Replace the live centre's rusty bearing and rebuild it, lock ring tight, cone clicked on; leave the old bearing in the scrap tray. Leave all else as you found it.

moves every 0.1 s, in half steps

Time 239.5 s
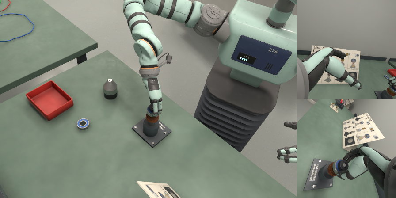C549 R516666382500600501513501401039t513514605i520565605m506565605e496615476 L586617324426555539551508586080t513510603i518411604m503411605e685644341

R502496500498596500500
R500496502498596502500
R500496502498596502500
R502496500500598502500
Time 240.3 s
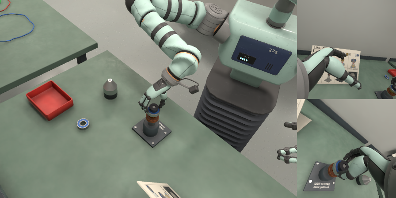C549 R516666382502600499403502477039t513514605i520565605m506565605e500607451 L586617324426555539551508586080t513510603i518411604m503411605e685644341

R505498503505574503500e566406425
R502496502502556502500e590380437
R499492504500548502500e598394445
R499490504500546502500e593422450
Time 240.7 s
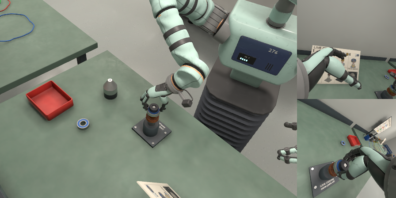C549 R516667382501600500403501524039t513514605i520565605m506565605e517586438 L586617324426555539551508586080t513510603i518411604m503411605e685644341

R498492502500542502500e581448453
R498494500500528502500e555474466
R498494502500512500500
hold
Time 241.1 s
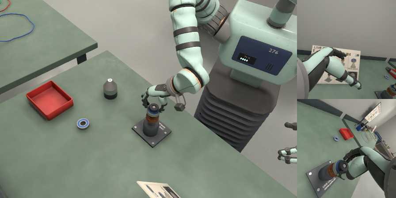C549 R516666382500600500411500545039t513514605i520565605m506565605e529578432 L586617323426554539551508586080t513510603i518411604m503411605e685644341

hold
Rt500501500m500499500
R502498502500498500500t500505500i500494500m500495500
R502498502500496500500t500505500i500490500
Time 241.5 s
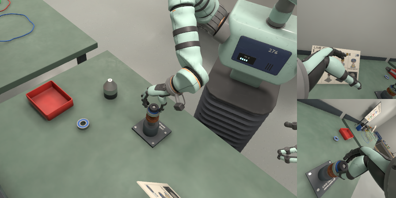C549 R516666382500600500410500544036t513515605i520564605m506563605e529578432 L586617324426555539551508586080t513510603i518411604m503411605e685644341

R500498502500496500500t500505500i500495500m500495500
R500498502500496500500t500504500i500495500m500495500
R500498502500494500500t500501500i500499500m500499500
R500496502500492500500t501508498i499495499m500497499
